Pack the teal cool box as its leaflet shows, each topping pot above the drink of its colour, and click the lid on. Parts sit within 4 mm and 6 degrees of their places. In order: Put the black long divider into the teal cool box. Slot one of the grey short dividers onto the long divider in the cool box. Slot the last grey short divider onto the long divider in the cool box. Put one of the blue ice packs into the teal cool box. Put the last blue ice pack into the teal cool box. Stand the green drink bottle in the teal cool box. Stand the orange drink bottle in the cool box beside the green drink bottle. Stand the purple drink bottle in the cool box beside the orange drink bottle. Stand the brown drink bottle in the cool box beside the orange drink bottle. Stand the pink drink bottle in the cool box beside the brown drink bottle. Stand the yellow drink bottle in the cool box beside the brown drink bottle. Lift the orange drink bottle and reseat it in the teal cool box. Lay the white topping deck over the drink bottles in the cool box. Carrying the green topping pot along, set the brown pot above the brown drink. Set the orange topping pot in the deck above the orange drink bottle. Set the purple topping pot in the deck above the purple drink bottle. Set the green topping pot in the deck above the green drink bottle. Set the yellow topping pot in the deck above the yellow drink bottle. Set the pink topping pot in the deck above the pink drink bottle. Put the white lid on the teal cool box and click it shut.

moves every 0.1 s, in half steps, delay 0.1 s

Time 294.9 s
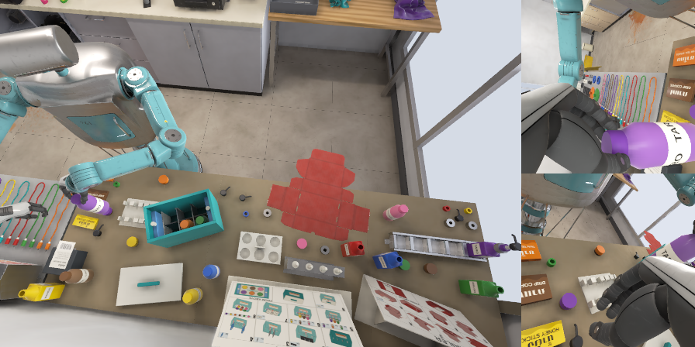C568 R276737304501600501589499546016t515531624i521562625m504562625e225705349 L337705312470586459585505448030t515475624i520431626m503430625e419691358

hold
hold
B500501500
Lt500474492m501509497 B503507501
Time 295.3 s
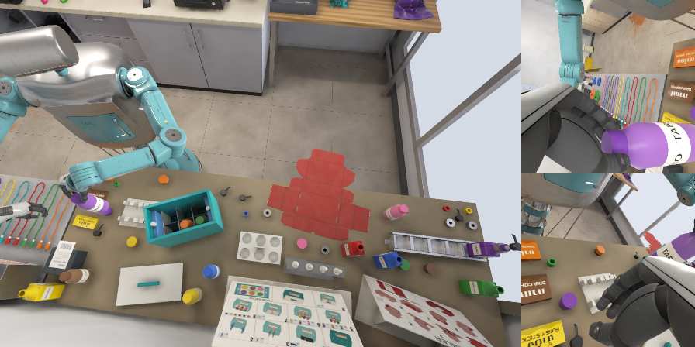C568 R276737304501600501589499546016t515531624i521562625m504562625e225705349 L337704312470586459585505448030t515475624i520431626m503430625e419691358

B508517503
B513530504
B517541506
B521549507
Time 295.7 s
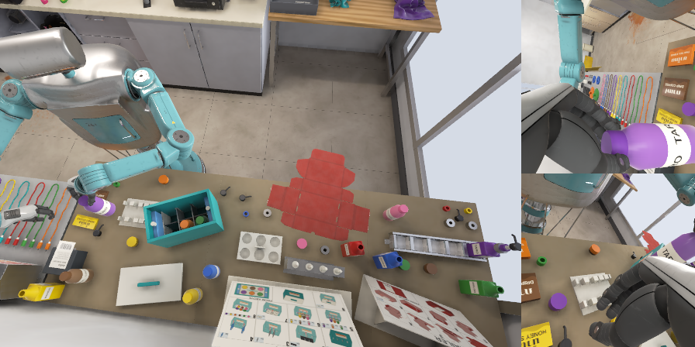C568 R287737300501600501589499547016t515531624i521562625m504562625e233705346 L347704309470586459586505448030t514476624i521432625m504430625e427691357

B523554508
B524556508
B524555508
B523552507
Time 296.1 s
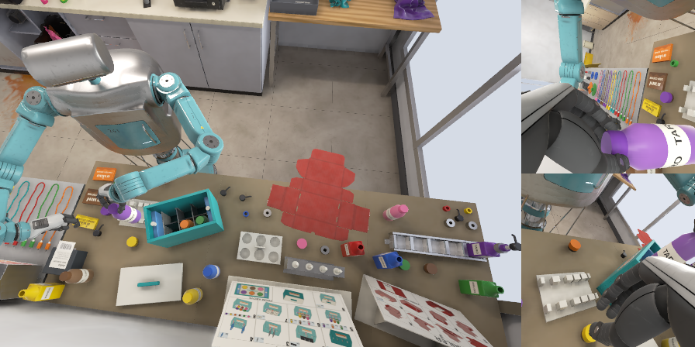C568 R311737292501600501587499548016t515531624i521562625m504562625e259705337 L372704302471586458587505450030t514476624i521432625m504430625e453691352

B519545506
B515536505
B510524504
Lt503473492i500517495 B505512502
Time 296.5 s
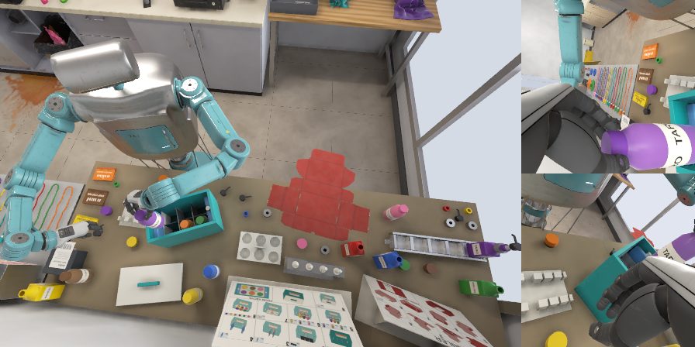C568 R337737285500600501586499550016t515531624i521562625m504562625e282705329 L398704296472586458588505452030t514476624i521432625m504430625e475691348

hold
hold
hold
hold
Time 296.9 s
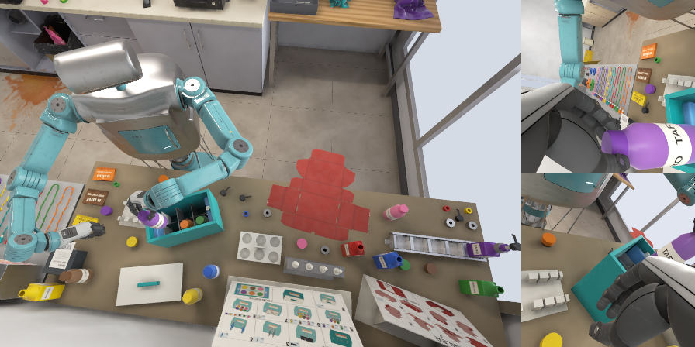C568 R338737285501600501586499550016t515531624i521562625m504562625e285705327 L399704296472586458588505452030t514476625i522432626m504430625e479691347

hold
hold
L500502500
L504518497499500502500
L506536496498500504500
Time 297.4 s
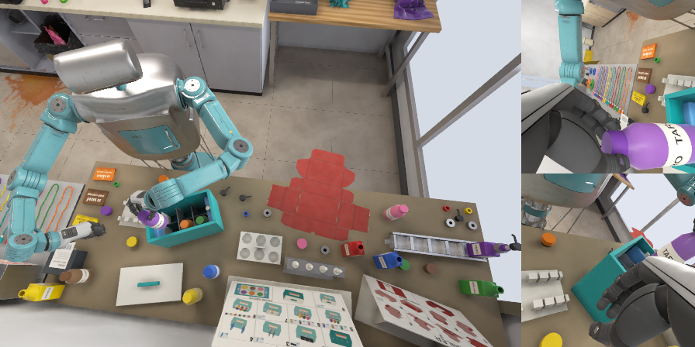C568 R339737285501600501586499550016t515531624i521562625m504562625e285705327 L399705296472586458588505452030t514476625i522432626m504430625e479691347

L506554496
L504564496
L503574495
L503580495
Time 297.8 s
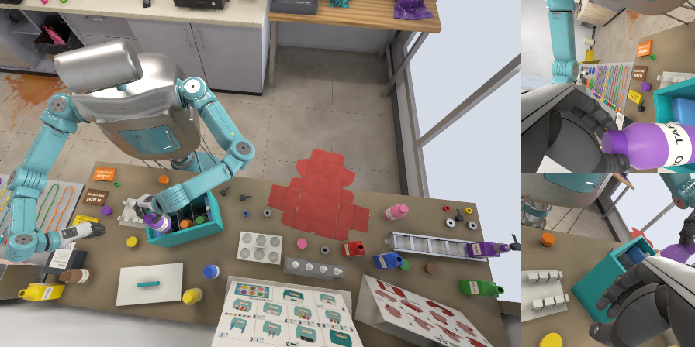C568 R339737285501600501586499550016t515531624i521562625m504562625e285705327 L400715295470585457588506452030t514476625i522432626m504430625e480697349

L503576495e504536513
L503566495e504528511
L501550498e501520507
L500538500
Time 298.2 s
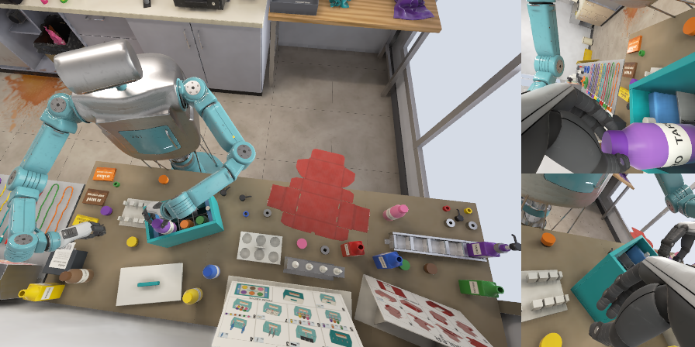C568 R339737285501600501586499550016t515531624i521562625m504562625e285705327 L401729294471585457588506452030t514476625i522432626m504430625e480705351

L500534500
L500538500t504473491
L500552500
L499570502
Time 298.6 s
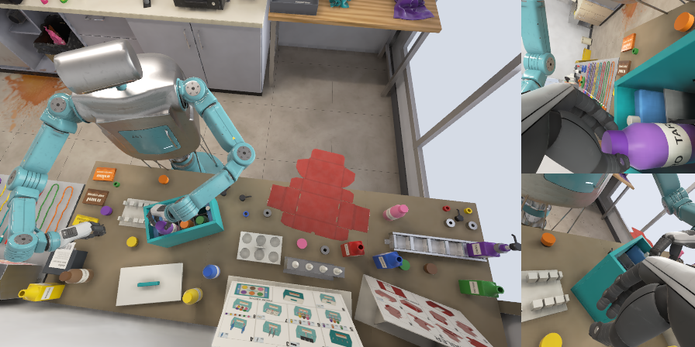C568 R339737285501600501586499550016t515531624i521562625m504562625e285705327 L401738294471585457588506452030t515476625i522432626m504430625e480709352

L499580502
L500578500
L500564500e495524509
L500546500e496516507
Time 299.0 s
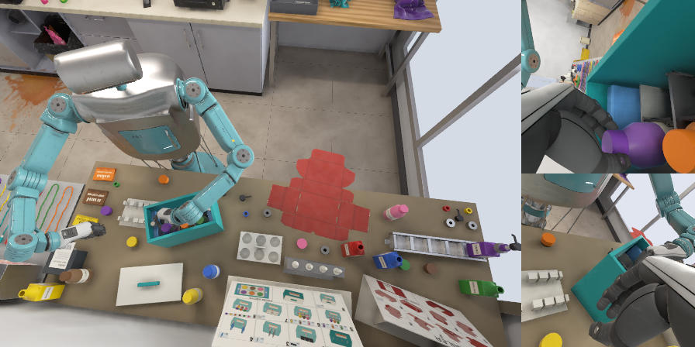C568 R339737285501600501586499550016t515531624i521562625m504562625e285705327 L401755293470585457588506452030t516475625i522432626m504430625e478717355

L500532500e497512505
L499524502e497510505
L501514503e498506504
L502506501e501502503
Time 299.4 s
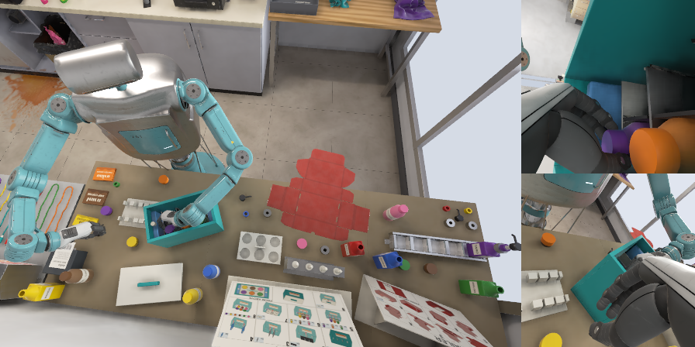C568 R339737285501600501586499550016t515531624i521562625m504562625e285705327 L400763293470585457588506452029t516475624i522432626m504430625e477720356

L503506499500500500500e500502500
hold
hold
L500506500t501487497i499509498m500505499
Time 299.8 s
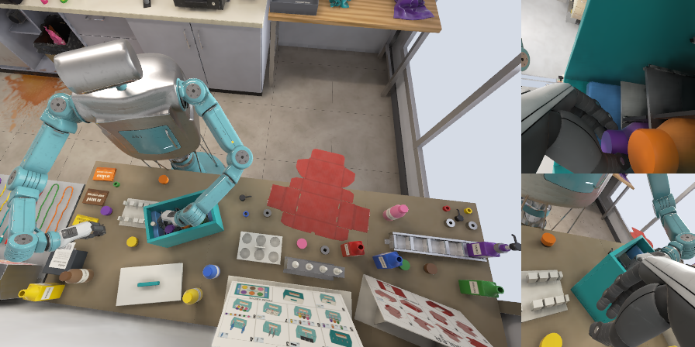C568 R339737285501600501586499550016t515531624i521562625m504562625e285705327 L400763294470585457588506452030t515475624i521432626m504430625e478720356

Lt499500500i500501500m500501500
Lt500501500i500499500m500499500
Lt501501500i500498500m500498500
Lt501501500i500498500m500498500
Lt500502500i500497500m500497500
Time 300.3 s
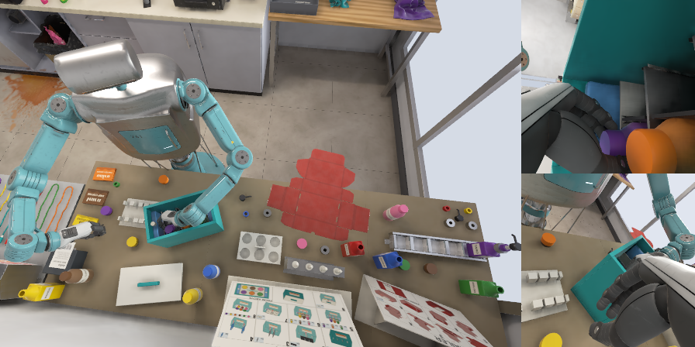C568 R339737285501600501586499550016t515531624i521562625m504562625e285705327 L400764294470585457588506452034t515478625i521429626m504428625e477720356

Lt500505500i500494500m500495500
Lt500504500i500495500m500496500
Lt500502500i500498500m500499500
hold
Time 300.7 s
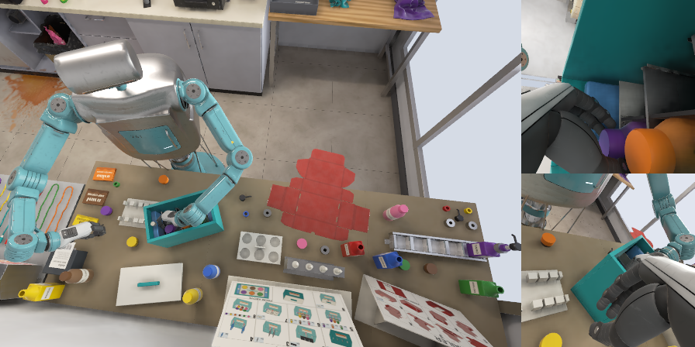C568 R339737285501600501586499550016t515531624i521562625m504562625e285705327 L400764294470585457588506452043t515482625i521424626m504424625e477720356

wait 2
R491504491500508500500t500493500i500507500m501507500 L501492503
R481508484500518500500t500488500i500513500m501512500 L500480504
R471512474500526500500t500485500i500515500m500514500 L499456502
R464514469500532500500t500490500 L500436500
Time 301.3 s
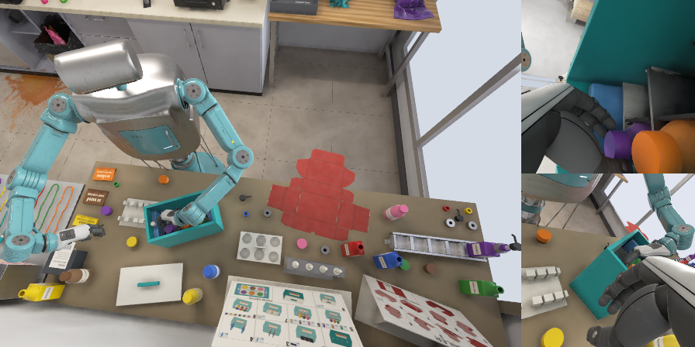C568 R336738283501600501590499543033t515523624i522571625m504571625e284705328 L400761294470585457588506452043t515482625i521424626m504425625e478719356

R462514465500536500500 L500416500
R460516464500538500500 L506408501e514454489
R460516464497538501500 L535422506
R460516464497536501500 L569444510
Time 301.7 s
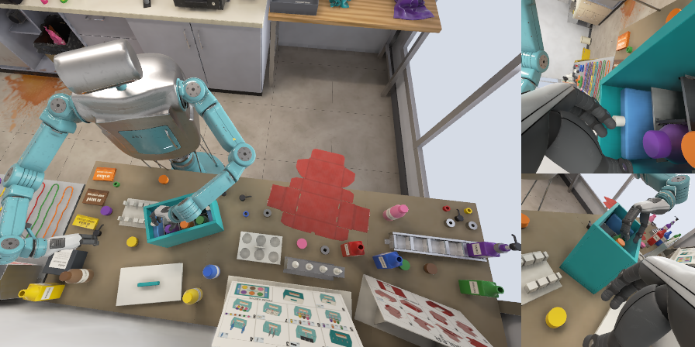C568 R328741275501600501598499518048t515516624i522578625m504578625e280706330 L402744294470585457588506452043t515482625i521424626m504425625e480712354

R463514463500536500500 L597470513
R463514463500538500500 L608488517
R462516465500538500500 L610498517
R460516464499536502500 L611496516e546484550
